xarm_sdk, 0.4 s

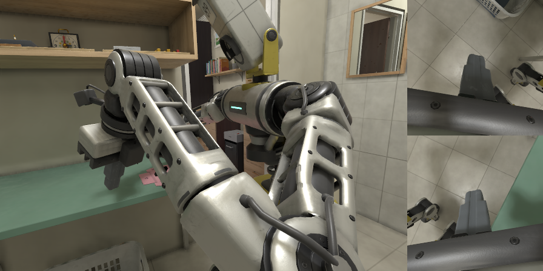R 425 -154 220, 32 38 -87, 76 -65 0, 0. L 426 151 220, 32 -38 -87, -77 -64 0, 0. Base. Camera 339 542 372, -22 -95 -20, -97 24 -5
right.set_servo_cartesian([425.3, -153.8, 219.9, -180.0, -30.1, 49.8])
right.set_gripper_position(0)
left.set_servo_cartesian([426.2, 150.9, 219.7, 179.7, -29.8, -49.9])
left.set_gripper_position(0)
base.move(0.0, 0.0, 0.0)

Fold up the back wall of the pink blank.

right.set_servo_cartesian([424.7, -154.4, 220.2, -180.0, -30.1, 49.8])
left.set_servo_cartesian([425.6, 150.8, 220.2, 179.8, -29.8, -50.4])
base.move(7.0, -1.4, -14.1)
